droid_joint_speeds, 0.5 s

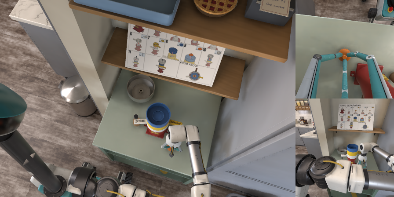R joints 107 96 -100 116 -93 85 138, 397 -440 28, 0 0 -100, 47 88 0, 16, tips 0 -15 199, 12 7 199, -12 7 199. Torso joints 194. Base. Camera 84 -379 1474, 37 9 -93, 23 -97 0

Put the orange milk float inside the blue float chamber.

[0.00, 0.00, 0.00, 0.00, 0.00, 0.00, 0.00, 0.94, 0.000, 0.011, 0.000, -0.010, -0.006, 0.001, 0.008, -0.005, 0.000, 0.000, 0.000, 0.000, 0.000]
